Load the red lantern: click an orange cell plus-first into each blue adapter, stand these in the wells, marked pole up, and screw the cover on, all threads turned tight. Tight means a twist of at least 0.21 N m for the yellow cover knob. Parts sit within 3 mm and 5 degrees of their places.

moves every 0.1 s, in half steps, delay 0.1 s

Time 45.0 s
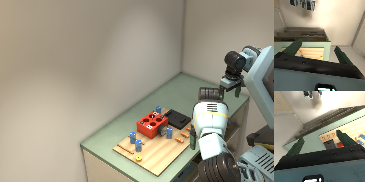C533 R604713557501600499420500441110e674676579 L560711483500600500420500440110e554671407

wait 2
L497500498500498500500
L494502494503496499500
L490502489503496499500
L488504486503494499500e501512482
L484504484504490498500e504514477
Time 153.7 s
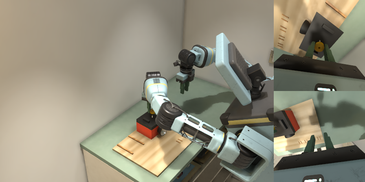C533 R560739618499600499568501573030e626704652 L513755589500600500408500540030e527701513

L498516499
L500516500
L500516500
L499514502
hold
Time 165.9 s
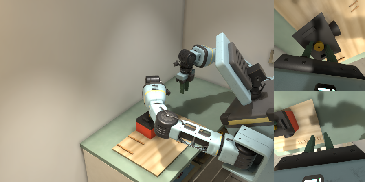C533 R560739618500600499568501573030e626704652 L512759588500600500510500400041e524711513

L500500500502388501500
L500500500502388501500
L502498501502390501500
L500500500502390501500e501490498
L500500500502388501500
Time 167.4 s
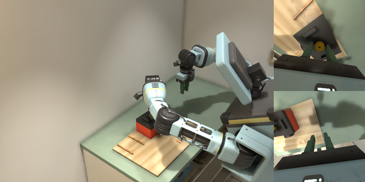C533 R560740618500600499568501573030e626703652 L512759588500600500488500599041e525707513

L500498500502388501500
L500498500500388500500
L500500500500392500500
L500500500502412501500
L500500500502438501500
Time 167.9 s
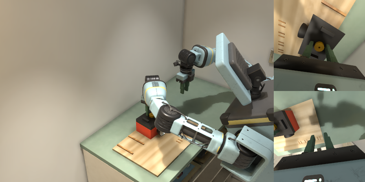C533 R560739618499600499568501573030e626704652 L512759588500600500409500541041e526704513

L500500500500466500500
hold
hold
hold
hold
L500500500500490500460
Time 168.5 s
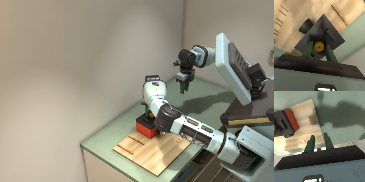C533 R560739618500600499568501573030e626704652 L512759588500600500402500521041e526703513

L499500502500480500500
L499500502500486500500
L499500502500498500500
L499500502500518500500
L499502502500542500500
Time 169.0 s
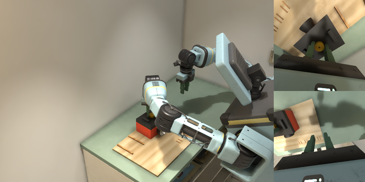C533 R560739618499600499568501573030e626704652 L512759588500600500401500514030e526703513

L499502502500576500500
L499502502500602500500
L499502502498612499500
L500502500498616499500e498506503
L500502500498616499500
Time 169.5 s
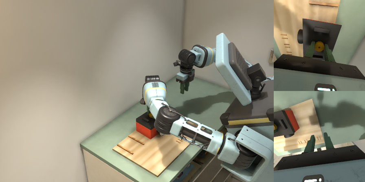C533 R560739618499600499568501573030e626704652 L512759588500600501443499582030e526705513

L500502500496616500500
L500502500496614500500
L500502500496614500500
L501502498496614500500
L501502498497614501500
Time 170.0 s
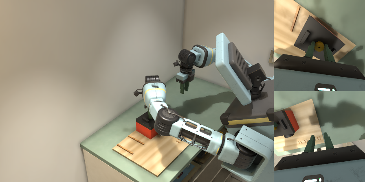C533 R560739618500600499568501573030e626704652 L512759589500600501546499589030e525707513

L501502498497614501500
L501502498497616501500
L501502498497616501500e501498503
L499502497497614501500
L499502497497614501500
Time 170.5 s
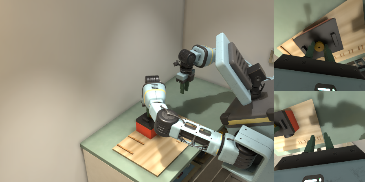C533 R560739619499600499568501573030e626703652 L512759589501600501600499501030e525709512

L499502497497614501500
L498502499497614501500
L498502499497614501500
L498502499497614501500
L498502499497614501500
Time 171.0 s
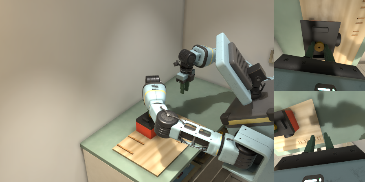C533 R560739618499600499568501573030e626703652 L512759588500600501548501413030e524711513

L498502499497614501500
L498502499497614501500
L497502501496614500500
L497502501496614500500
L500502500497612501500
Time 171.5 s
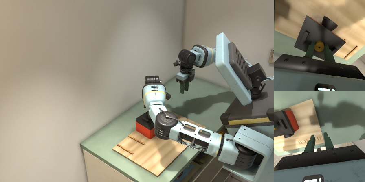C533 R560739618499600499568501573030e626703652 L512759588501600501446501416030e524713513

L500502500497604501500
L502502501497574501500
L502502501499540502511
hold
L499500502499494502500e502494501
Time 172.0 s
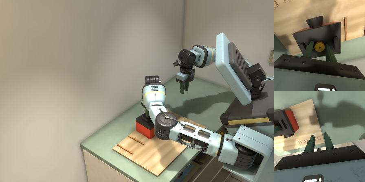C533 R560739618500600499568501573030e626703652 L512760588500600501405501469041e524714513

L500498500500460500500e502488501
L500498500502426501500
L500498500502402501500
L500502500500390500500
L500500500500388500500
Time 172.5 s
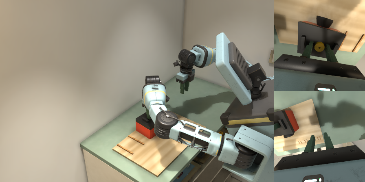C533 R560740618500600499568501573030e626703652 L512759588500600500439500421041e524712513

L500500500502386501500
L500500500502386501500
L500500500502386501500
L500500500502386501500
L500500500502386501500e501488498
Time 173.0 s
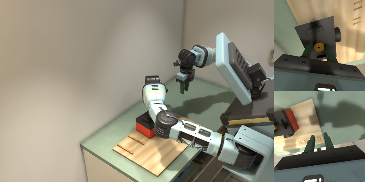C533 R560739618500600499568501573030e626703652 L512759588500600500541500409041e524712513

L500500500502386501500
L500498500502386501500
L500500500502386501500
L500500500502386501500
L500500500502386501500
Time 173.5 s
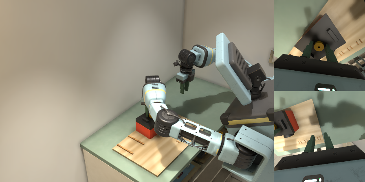C533 R560739618499600499568501573030e626703652 L512759588500600500600500493041e525710513

L500500500502384501500
L500500500502384501500
L500500500502386501500e502488501
L500500500502386501500
L500498500502386501500
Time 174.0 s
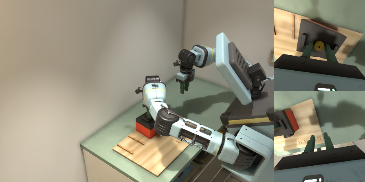C533 R560739618500600499568501573030e626703652 L512759588500600500562500578041e525708513

L500502500501386498500
L500500500502386501500
L500500500502386501500
L500500500502386501500e504484500
L498500499502386501500
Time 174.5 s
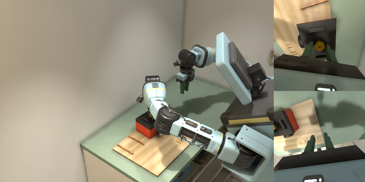C533 R560739618499600499568501573030e626703652 L512759588500600500450500587041e525706513

L500498500500390500500
L500498500500410500500
L500502500500434500500
L500500500502464501500
hold
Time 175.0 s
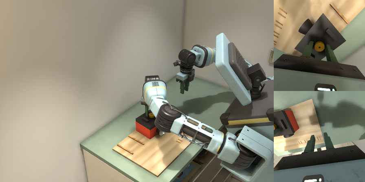C533 R560739618499600499568501573030e626704652 L512759588500600500403500523041e526703513

hold
hold
hold
L498500499500490500500
L498500499500480500460
L497498501500484500500
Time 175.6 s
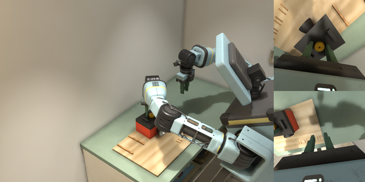C533 R560739618500600499568501573030e626704652 L512759588500600500401500516040e526703513

hold
hold
L499500502500502500500
L500500500500512500500
L500500500500526500500
L499500502500560500500
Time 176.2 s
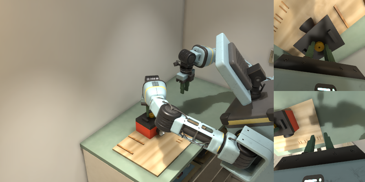C533 R560739618499600499568501573030e626704652 L512759588500600500401500515030e526703513

L499500502498592499500
L500502500498608499500
L500502500498612499500
L500502500497614498500
L501502498497614498500
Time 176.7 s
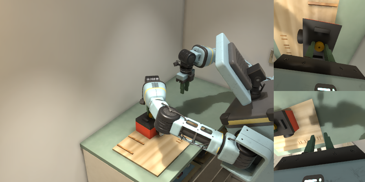C533 R560739618499600499568501573030e626704652 L512759588500600501443499582030e525705512

L503502499496614500500
L503502499496616500500
L501502498496616500500e501504503
L501502498496614500500
L501502498496614500500
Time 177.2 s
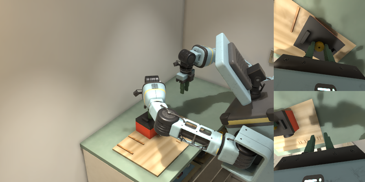C533 R560739618500600499568501573030e626704652 L512759589500600501547499588030e525708513

L501502498497614501500
L501502498497614501500
L499502497497614501500
L499502497497616501500
L499502497497616501500
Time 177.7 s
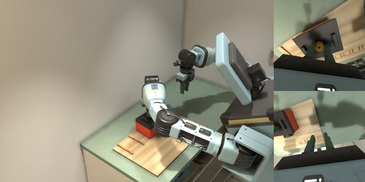C533 R560740619500600499568501573030e626703652 L512759589501600501600499501030e525710513

L499502497497614501500
L499502497497614501500
L499502497497614501500e500498500
L498502496497614501500
L497502498497614501500
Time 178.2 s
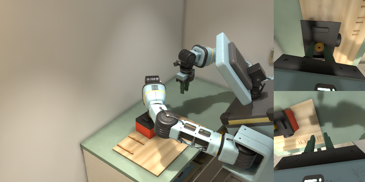C533 R560740618499600499568501573030e626704652 L512759589500600501548501412030e524711513

L498502499496614500500
L498502499496614500500
L498502499497614501500
L498502499497614501500
L498502499497610501500
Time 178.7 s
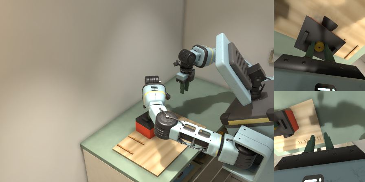C533 R560739618499600499568501573030e626704652 L512760588501600501445501416030e524713513

L499502502497586501500
L499502502497556501511
L499502502499528502500
L499500502499504502500
L500498500499472502500
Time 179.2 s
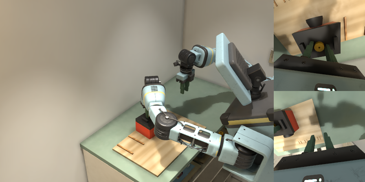C533 R560739618500600499568501573030e626704652 L512760588501600501405501469041e524714513

L501498498500440500500
L500498500502414501500e501488498
L500498500502396501500
L502498501502388501500
L500502500500386500500
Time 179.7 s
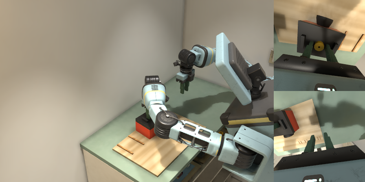C533 R560739618499600499568501573030e626703652 L512759588500600500439500420041e524712513

L500500500502384501500
L500500500502384501500
L500500500502386501500
L500500500502386501500
L500500500502386501500
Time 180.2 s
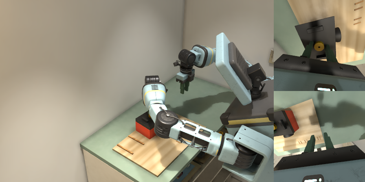C533 R560739618500600499568501573030e626703652 L512759588500600500542500409041e525711513

L500500500502386501500e501492498
L500500500502386501500
L500500500502386501500
L500500500502386501500
L500500500502386501500e501488498
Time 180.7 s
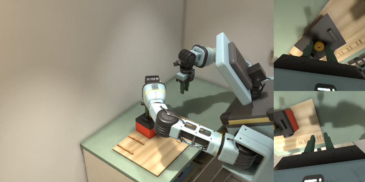C533 R560739618499600499568501573030e626703652 L512760588500600500600500494041e525710513

L500500500502386501500
L500500500502386501500
L500498500502386501500
L500500500502386501500
L500500500502386501500
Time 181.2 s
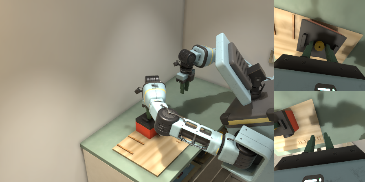C533 R560739618499600499568501573030e626704652 L512759588500600500552500585041e525708513

L500500500502386501500
L500500500502386501500
L500500500502388501500e503486502
L500500500500408500500
L500500500501434498500
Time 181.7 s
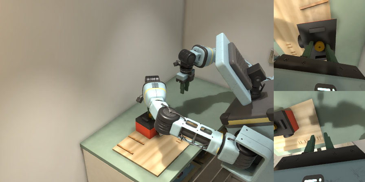C533 R560739618500600499568501573030e626704652 L512760588500600500450500587041e526706513

L500502500500466500500
L500500500500490500500
hold
hold
hold
L498500499500488500460
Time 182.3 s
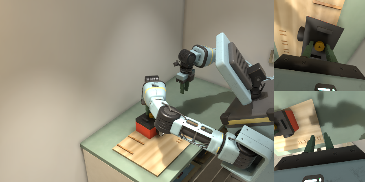C533 R560739618500600499568501573030e626703652 L512759588500600500426500567041e526705513

L497498501500478500500
L497498501502484501500
L499498502502496501500
L499498502500512500500
L499498502500528500500
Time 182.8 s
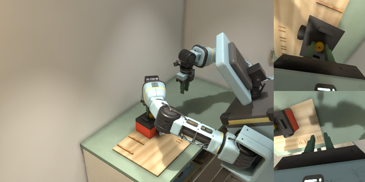C533 R560739618499600499568501573030e626703652 L511759588500600500420500559030e526705513

L500500500500552500500
L502500501500574500500
L502500501498584499500
L503500499498584499500
L503502499498584499500
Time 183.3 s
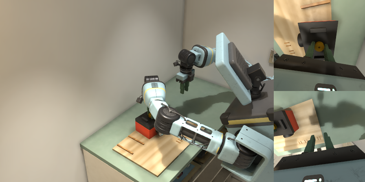C533 R560739618500600499568501573030e626703652 L511760589500600500454500589030e525706513

L501502498498584499500
L501502498497586501500
L501502498497586501500
L501504498497584501500
L501504498496580500500
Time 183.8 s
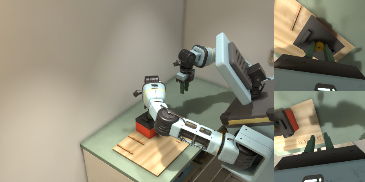C533 R560740619500600499568501573030e626703652 L511760589500600501539499592030e525708513

L501504498496566500500
L501504498497546501500
L499504497497524501500
hold
hold
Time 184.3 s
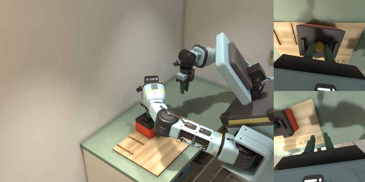C533 R560740618500600499568501573030e626703652 L511760589501600501580499560030e525709513

hold
hold
L499504497497516501500
L499504497497536501500e502492501
L499504497497556501500
L499504497497568501500
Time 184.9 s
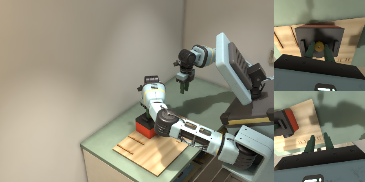C533 R560740618500600499568501573030e626704652 L511760589501600501587499549030e525709513

L499504497497560501500
L499504497497544501500
L499504497497524501500
hold
hold
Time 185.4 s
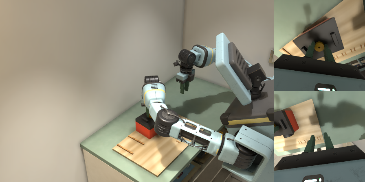C533 R560739618499600499568501573030e626704652 L512760589501600501600499505030e525709513

hold
L499504497499500502500
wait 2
L499504497497518501500
L499504497497538501500
L499504497499546502500
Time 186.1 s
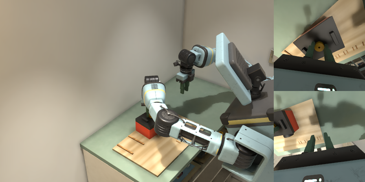C533 R560739618500600499568501573030e626704652 L512760589501600501600499494030e525709513

L499504497499544502500
L498504496497528501500
hold
hold
hold
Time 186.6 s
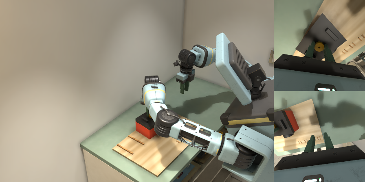C533 R560739619499600499568501573030e626704652 L512760589501600501595500470030e525710513

hold
L497504498499520502500
L497504498499540502500
L497504498497546501500
L498504499497544501500
L501504498499528502500
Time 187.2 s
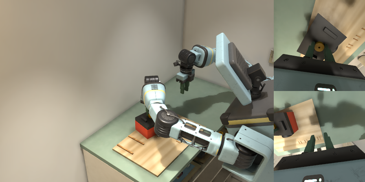C533 R560739618499600499568501573030e626704652 L511760589500600501584500446030e525710513

L501504498
hold
L498504499500502500500
hold
hold
L498504499500500500515
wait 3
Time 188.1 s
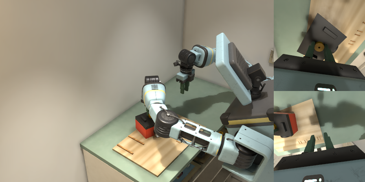C533 R560739618499600499568501573030e626704652 L512760589500600501579500439030e525711513

hold
hold
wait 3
L500498500
L500494500
L501480498
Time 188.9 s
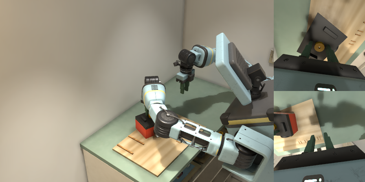C533 R560739618499600499568501573030e626704652 L511760588500600500579500439045e524711513

L504464493
L509456480
L517456464
L524454447
L528454437
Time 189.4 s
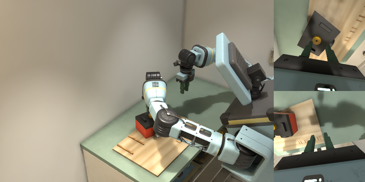C533 R560739619499600499568501573030e626704652 L513751584500600501579500439045e524706509

L529456436
L527460439
L519470456498500499500
L514482473
L507492488
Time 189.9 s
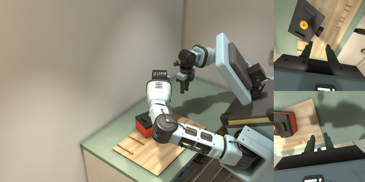C533 R560739618499600499568501573030e626704652 L520740568500600501579501439045e521701493

L502498497
hold
hold
hold
hold
